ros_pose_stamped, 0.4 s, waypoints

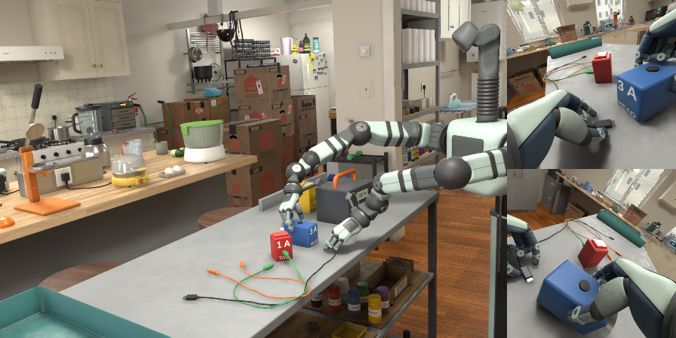R 677 -137 55, -13 29 -95, 84 54 5, 37, tips 13 0 105, 13 62 105, 5 38 54, -9 35 47. L 606 -41 13, 35 -50 -79, -84 -54 -3, 14, tips 12 -21 105, 13 -58 105, 5 -37 62, -8 -34 55. Base. Camera 1226 1292 573, -27 -94 -20, -95 29 -7
right_pose: {position: {x: 0.6767, y: -0.1371, z: 0.0554}, orientation: {x: -0.471, y: -0.868, z: -0.097, w: 0.126}}
right_gripper: {position: 0.0374}
right_thumb: {thumb_x: 0.0132, thumb_y: -0.0003, thumb_z: 0.1047}
right_index: {index_x: 0.0125, index_y: 0.0616, index_z: 0.1049}
right_middle: {middle_x: 0.0049, middle_y: 0.0377, middle_z: 0.0541}
right_ring: {ring_x: -0.0089, ring_y: 0.0348, ring_z: 0.0475}
left_pose: {position: {x: 0.6065, y: -0.0410, z: 0.0130}, orientation: {x: 0.830, y: -0.457, z: 0.287, w: 0.143}}
left_gripper: {position: 0.0140}
left_thumb: {thumb_x: 0.0125, thumb_y: -0.0207, thumb_z: 0.1045}
left_index: {index_x: 0.0126, index_y: -0.0579, index_z: 0.1053}
left_middle: {middle_x: 0.0054, middle_y: -0.0368, middle_z: 0.0623}
left_ring: {ring_x: -0.0082, ring_y: -0.0336, ring_z: 0.0555}
base: {forward: 0.0000, left: 0.0000, turn_left: 0.000}

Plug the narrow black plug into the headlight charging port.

right_pose: {position: {x: 0.6699, y: -0.1395, z: 0.0308}, orientation: {x: -0.480, y: -0.859, z: -0.082, w: 0.157}}
right_gripper: {position: 0.0219}
right_thumb: {thumb_x: 0.0155, thumb_y: 0.0450, thumb_z: 0.0962}
right_index: {index_x: 0.0188, index_y: 0.0253, index_z: 0.0882}
right_middle: {middle_x: 0.0051, middle_y: 0.0375, middle_z: 0.0534}
right_ring: {ring_x: -0.0087, ring_y: 0.0351, ring_z: 0.0471}
left_pose: {position: {x: 0.6082, y: -0.0417, z: 0.0113}, orientation: {x: 0.788, y: -0.520, z: 0.278, w: 0.177}}
left_gripper: {position: 0.0137}
left_thumb: {thumb_x: 0.0123, thumb_y: -0.0210, thumb_z: 0.1045}
left_index: {index_x: 0.0126, index_y: -0.0576, index_z: 0.1053}
left_middle: {middle_x: 0.0053, middle_y: -0.0365, middle_z: 0.0617}
left_ring: {ring_x: -0.0082, ring_y: -0.0336, ring_z: 0.0556}
base: {forward: 0.0000, left: -0.0001, turn_left: 0.000}
